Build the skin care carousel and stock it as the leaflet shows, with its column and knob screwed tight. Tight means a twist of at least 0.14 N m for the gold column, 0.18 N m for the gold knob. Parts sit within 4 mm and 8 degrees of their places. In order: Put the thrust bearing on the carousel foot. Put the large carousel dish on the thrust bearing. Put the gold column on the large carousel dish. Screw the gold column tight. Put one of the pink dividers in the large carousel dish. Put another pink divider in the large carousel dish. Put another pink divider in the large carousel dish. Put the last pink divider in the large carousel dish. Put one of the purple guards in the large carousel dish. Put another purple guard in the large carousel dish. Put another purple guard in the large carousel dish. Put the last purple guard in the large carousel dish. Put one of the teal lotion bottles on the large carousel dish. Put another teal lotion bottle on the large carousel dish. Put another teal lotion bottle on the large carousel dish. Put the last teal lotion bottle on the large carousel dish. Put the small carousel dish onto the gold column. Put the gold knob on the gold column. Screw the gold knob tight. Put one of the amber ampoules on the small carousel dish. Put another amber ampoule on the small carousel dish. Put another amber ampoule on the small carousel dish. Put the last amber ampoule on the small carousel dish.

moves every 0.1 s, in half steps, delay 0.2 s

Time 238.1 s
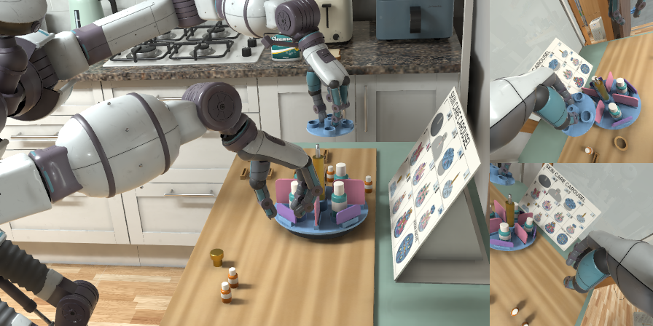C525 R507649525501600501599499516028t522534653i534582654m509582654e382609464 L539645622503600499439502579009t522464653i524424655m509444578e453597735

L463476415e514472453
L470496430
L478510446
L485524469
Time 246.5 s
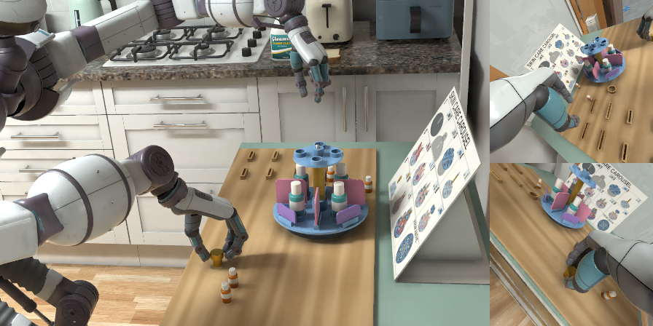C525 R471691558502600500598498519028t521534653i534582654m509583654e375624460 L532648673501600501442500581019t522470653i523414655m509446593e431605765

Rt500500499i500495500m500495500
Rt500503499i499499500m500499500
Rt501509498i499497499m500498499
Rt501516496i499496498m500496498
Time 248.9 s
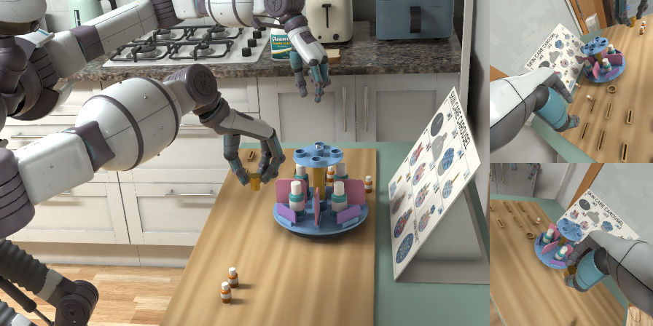C525 R493655573502600502595498530020t521538653i534578655m508579654e397607472 L532648673501600501442500581019t522470653i523414655m509446593e431604765

R579450552501488497500
R578454552501488497500
R575460549501490497500e560482560
R570470546501490497500e553484556
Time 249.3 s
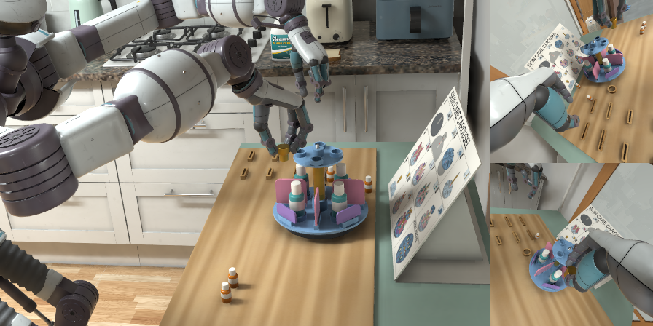C525 R511643586502600503592497540020t521538653i534578655m508579654e412603483 L532648673501600501442500581019t522470653i523414655m509446593e431604765

R560482539501492497500
R549496532501494497500
R532510521501496497500
R518518511
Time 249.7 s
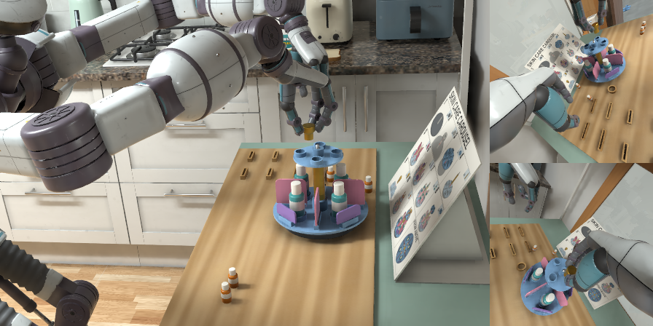C525 R525637595502600503589497546020t521538653i534578655m508579654e423600496 L532648673501600501442500581019t522470653i523414655m509446593e431604765

R508514504
hold
hold
hold
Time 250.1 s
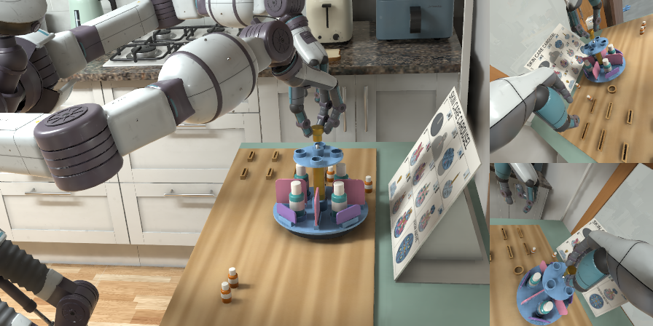C525 R529640597503600504588496547020t521538653i534578655m508579654e427602499 L532648673501600501442500581019t522470653i523414655m509446593e431604765

hold
R500502500500498500500
R500504500501498502500
R503506501499500503500
R503508501499500503500
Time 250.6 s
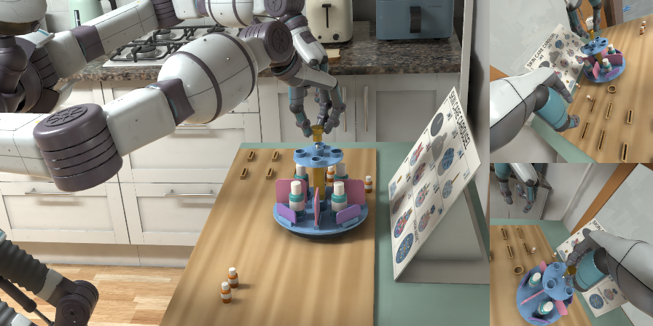C525 R529640597503600504588496547020t521538653i534578655m508579654e427602499 L532648673501600501442500581019t522470653i523414655m509446593e431604765

R501508502
R499510503501500502500
R498510501
R500510500
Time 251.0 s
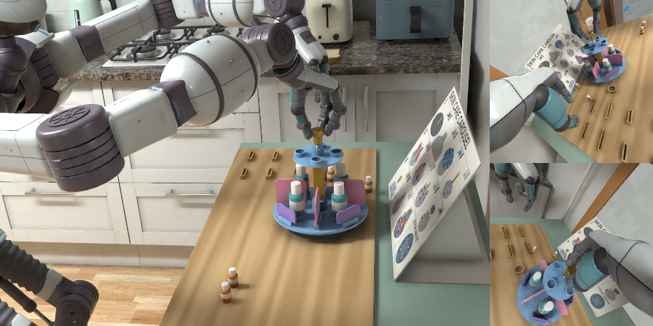C525 R529642597501600503588497548020t521538653i534578655m508579654e427603500 L532648673501600501442500581019t522470653i523414655m509446593e431604765

R500508500
R500508500
R500508500
hold
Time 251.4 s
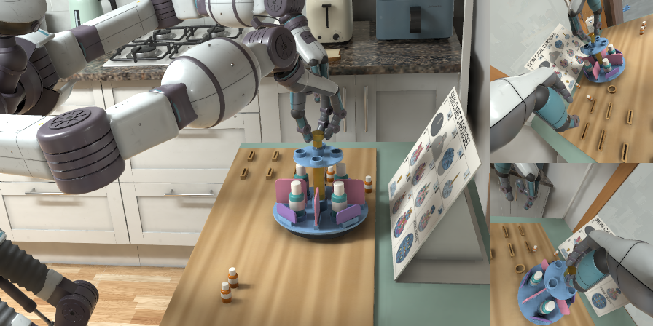C525 R529644598501600504588498548020t521538653i534578655m508579654e427604500 L532648673501600501442500581019t522470653i523414655m509446593e431604765

R500500500
R502500499
hold
hold
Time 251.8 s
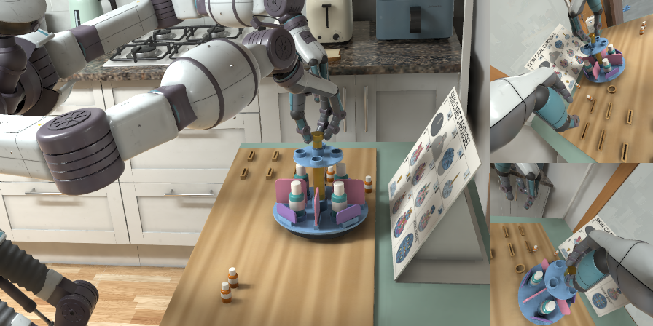C525 R529644598501600504588497548020t521538653i534577655m508579654e427604500 L532648673501600501442500581019t522470653i523414655m509446593e431604765

hold
hold
R500500500500506500500
R500502500501532502500e502496506
R502502499499562503500
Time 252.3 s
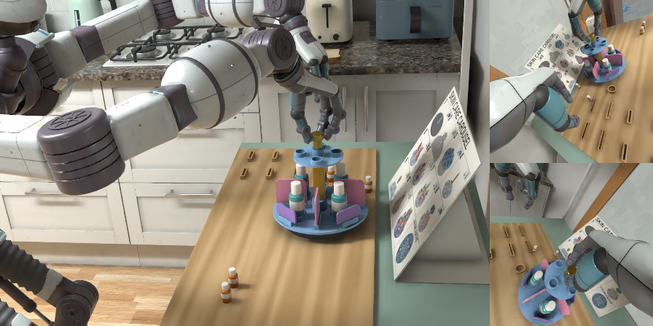C525 R529644598501600504588498548020t521538653i534577655m508579654e427604500 L532648673501600501442500581019t522470653i523414655m509446593e431604765

R500502500499580503500
R501502502499590503500
R502500499499596503500
R502500499497596505500
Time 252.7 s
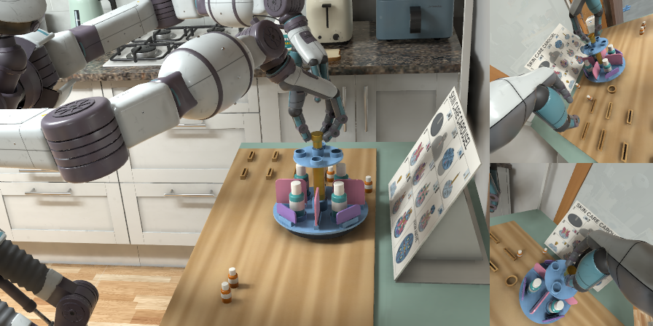C525 R529644598501600504600499504020t521538653i534577655m508579654e429600503 L532648673501600501442500581019t522470653i523414655m509446593e431604765

R500500500497596505500
R501500502497596505500t500514497m501495499
R501502502497596505500e537460599
R500502500497596505500e529432611
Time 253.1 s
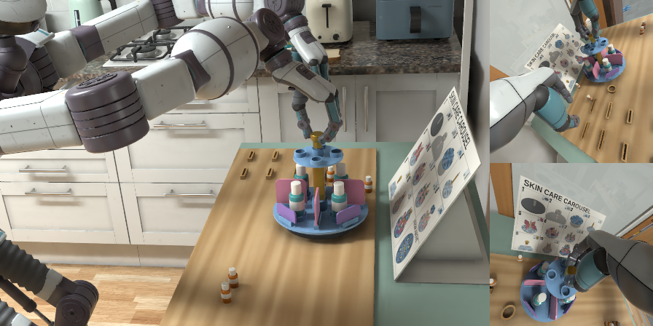C525 R529644598501600505579502439020t522538653i534577655m508579654e436595516 L532648673501600501442500581019t522470653i523414655m509446593e431604765

R498500501496596506500e522430617
R498500501497596505500e519440618
R500500500497572505500e510458592
R498500501499534503500
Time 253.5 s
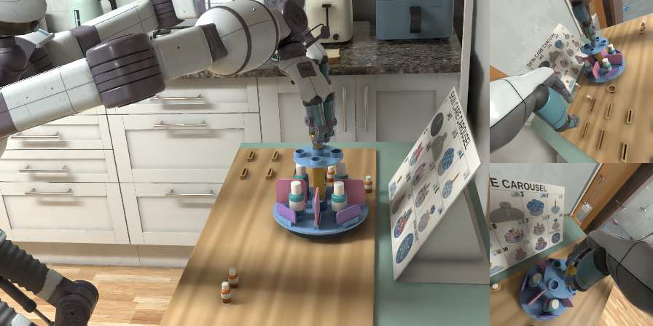C525 R529644598501600504521504402020t521537654i534577655m510579654e442584538 L532648673501600501442500581019t522470653i523414655m509446593e431604765

hold
hold
R500498500500500500500
hold
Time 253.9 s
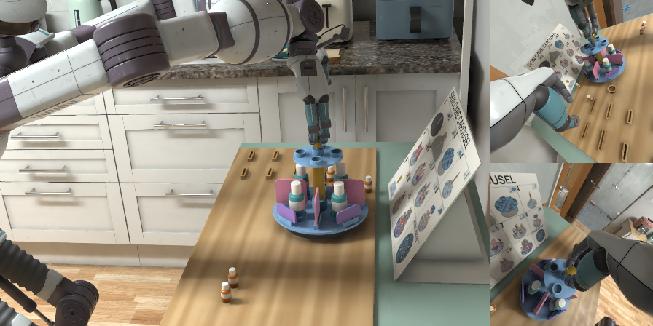C525 R529644598501600503497503400020t521537654i534577655m510579654e444579549 L532648673501600501442500581019t522470653i523414655m509446593e431604765

hold
R497500499
hold
R500498500500500500500
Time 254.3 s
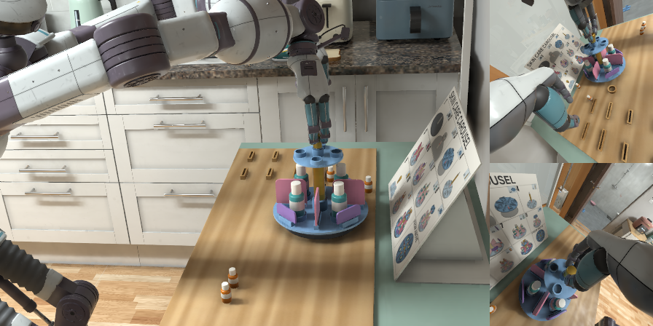C525 R529644598501600503497503400020t521537654i534577655m510579654e444579550 L532648673501600501442500581019t522470653i523414655m509446593e431604765

hold
Rt502515496m499494498
hold
Rt501510498i499496499m500496499
R497500499500496500500t500502500i500499500m500499500
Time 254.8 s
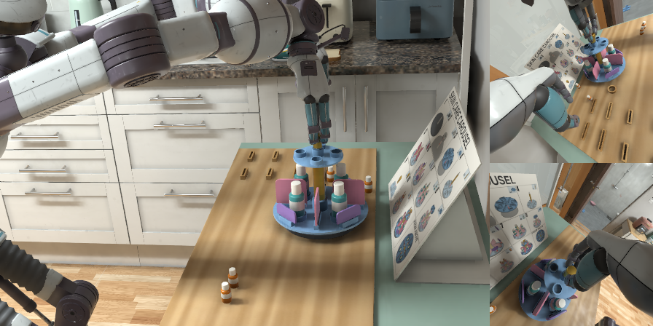C525 R529644598501600503497503400020t521537654i534577655m509579654e444579550 L532648673501600501442500581019t522470653i523414655m509446593e431604765

R497500499501494502500t500499500i500501500m501500500
R497500499501494502500m500501500
R498502501500484500500t499500500i500501500m500502500
R500500500499452498500t499500500i500501500
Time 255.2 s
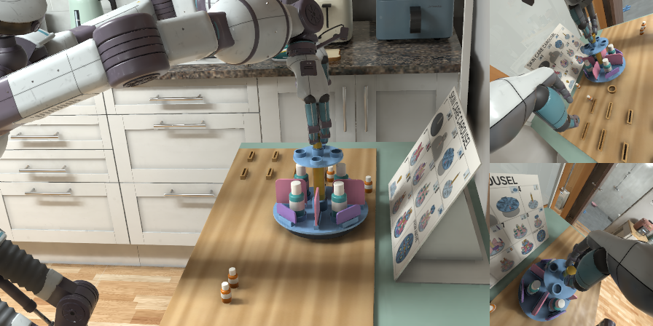C525 R529644598501600503499503400022t521536654i534577655m509579655e444578549 L532648673501600501442500581019t522470653i523414655m509446593e431604765

R499500498499422498500t499497500i500504500m500504500
R497500497499408498500t500494499i500507500m500506500
R497500499501404497500t500495499i499506500m500504500
R500500500501404497500t501498499i499503500e457496403
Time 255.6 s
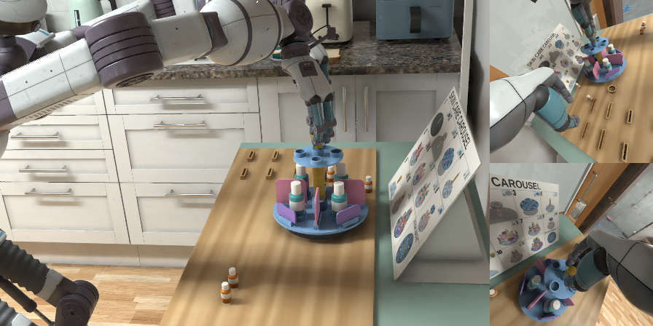C525 R529644598500600502522502402025t521535654i534579655m509581655e441576542 L532648673501600501442500581019t522470653i523414655m509446593e431604765

R500500500501404497500m500499500
R500498500501404497500t501501500
R499498498503404497500
R499500498504406499500e466542418
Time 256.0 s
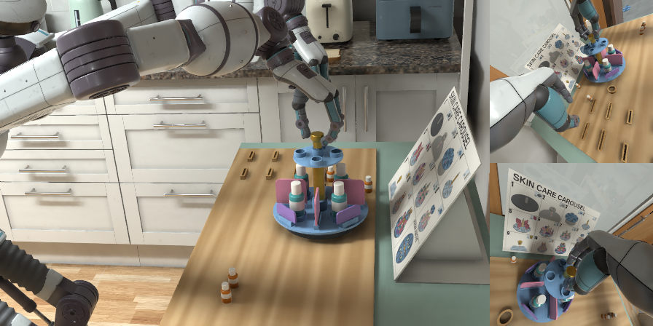C525 R529644598500600501584501446035t521530653i533585655m509586655e433575523 L532648673501600501442500581019t522470653i523414655m509446593e431604765

R501500497504410499500
R502500499504416499500
R502500499504422499500
R502500499504442499500e497538478
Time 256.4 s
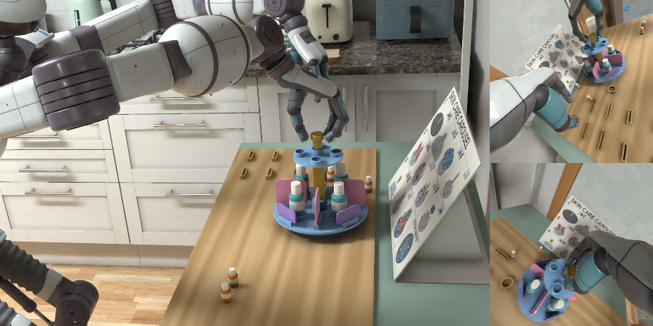C525 R529644598500600500600500510034t521531653i533585655m509585655e427583508 L532648672501600501442500581019t522470653i523414655m509446593e431604765

R502500499504472499500
hold
hold
Ri500499500m500499500
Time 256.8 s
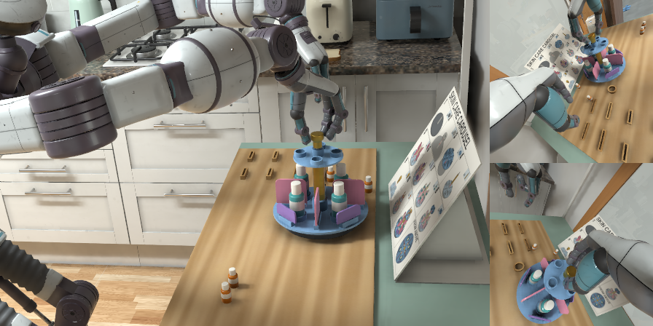C525 R529644598501600501587499549034t522531653i533585655m509585655e426590502 L532648673501600501442500581019t522470653i523414655m509446593e431604765

R500500500501502502500t500504500i500495500m500496500
R502500499499504503500t500505500i500494500m500495500
R500500500498504501500t500505500i500494500m500495500
R501500502500504500500t500504500i500496500m500496500
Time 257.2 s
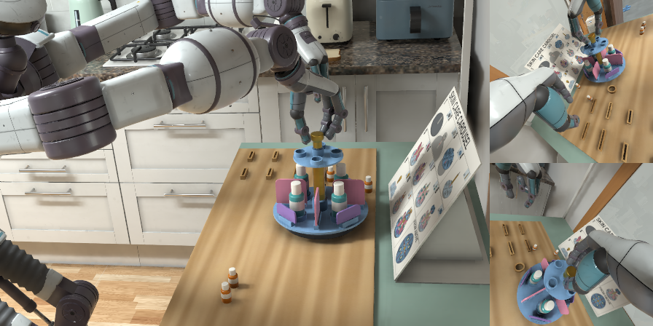C525 R529644598501600501587499548033t522531653i533585655m509584655e426590502 L532648673501600501442500581019t522470653i523414655m509446593e431604765

R500500500500506500500t500503499i500498499m500498499
R500500500498510501500t502517495i499492497m499493497
R500500500498532501500t503529490i498487495m499488494
R501500502498558501500t504531489i498485495m499487494e507476521
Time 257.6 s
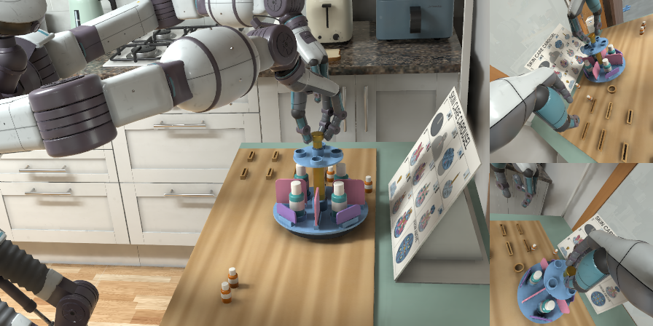C525 R529644598500600501589500545023t521535653i533578655m509579655e426590503 L532648673501600501442500581019t522470653i523414655m509446593e431604765

R501498502497574499500t504532488i498484495m499486494
R501498502497586499500
R503498501498594501500t504530489m499487495
R503498501498602501500t503528490i497486495m499488495e537454591
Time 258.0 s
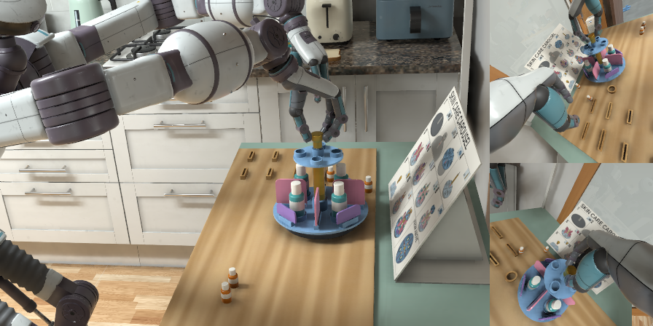C525 R529644598499600501599501511019t521538653i534577654m509577653e427585507 L532648673501600501442500581019t522470653i523414655m509446593e431604765

R503498501496608499500t503525492i498488496m500490496
R502498499494612500500t503522493i498489497m500492497
R502498499496614501500t503519494i498491497m500493497
R500498500496594501500t502517495m500494498
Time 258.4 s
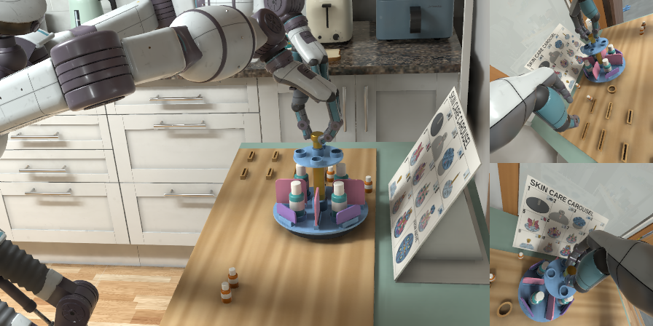C525 R529644598500600502582501443019t521537653i534577654m508577653e434577523 L532648673501600501442500581019t522470653i523414655m509446593e431604765

R500496500496564501500t502515496i499493498
R500496500497544503500i499492498m500494498
R500498500497538503500t503516496
R500498500498536501500e511502540
